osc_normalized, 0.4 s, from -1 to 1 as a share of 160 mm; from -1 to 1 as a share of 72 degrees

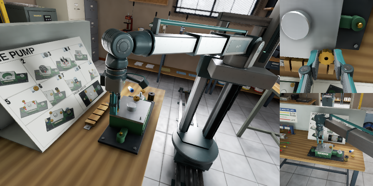R 703 -550 95, -1 0 -100, 99 14 -1, 25. Base. Camera 1087 -390 411, -85 -17 -51, -26 96 12

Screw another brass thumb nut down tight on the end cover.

[0.000, 0.002, -0.001, -0.002, -0.001, -0.649, 1.00, 0.000, 0.000, 0.000]
